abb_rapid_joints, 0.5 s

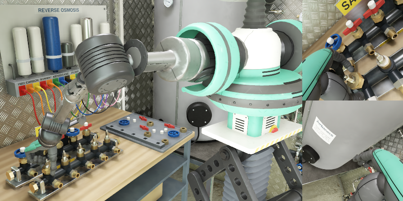R joints 66 118 -15 137 106 -94 58, 264 -355 486, -1 0 -100, 88 -48 -1, 96, tips 15 -12 123, 21 106 124, 4 106 125, -13 107 122, -28 104 102. L joints 57 105 -93 105 58 -18 43, 342 556 84, 0 0 -100, -96 -27 0, 28, tips 15 -17 124, 15 -77 125, 6 -43 76, -10 -39 64, -22 -39 59. Torso joints 336. Base. Camera -505 753 597, 77 -56 -32, -58 -81 1
T_ROB_R: MoveAbsJ [65.9,118.3,-15.2,137.0,106.0,-93.6,58.0], vmax, fine, tool0;
T_ROB_R: g_MoveTo 96.0;
T_ROB_R: Set_thumb [15.0,-12.0,123.1];
T_ROB_R: Set_index [21.1,105.7,124.2];
T_ROB_R: Set_middle [4.0,106.3,125.3];
T_ROB_R: Set_ring [-12.5,106.7,121.6];
T_ROB_R: Set_little [-28.2,104.4,102.2];
T_ROB_L: MoveAbsJ [56.7,105.3,-93.2,104.9,58.0,-17.7,42.5], vmax, fine, tool0;
T_ROB_L: g_MoveTo 28.3;
T_ROB_L: Set_thumb [14.7,-16.5,124.2];
T_ROB_L: Set_index [15.1,-76.7,125.0];
T_ROB_L: Set_middle [6.3,-43.0,76.4];
T_ROB_L: Set_ring [-9.8,-39.4,64.3];
T_ROB_L: Set_little [-21.8,-38.8,58.6];
Set_torso [335.5];
Set_base [0.0,0.0,0.0];

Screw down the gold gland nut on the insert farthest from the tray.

T_ROB_R: MoveAbsJ [65.7,118.3,-15.2,137.0,105.9,-93.6,58.0], vmax, fine, tool0;
T_ROB_L: MoveAbsJ [66.3,102.8,-98.8,110.7,36.9,-41.7,83.4], vmax, fine, tool0;
T_ROB_L: Set_thumb [14.8,-15.8,124.2];
T_ROB_L: Set_middle [6.3,-43.7,76.3];
T_ROB_L: Set_ring [-9.8,-40.3,65.9];
T_ROB_L: Set_little [-21.6,-38.8,58.5];
Set_base [0.1,0.0,0.0];
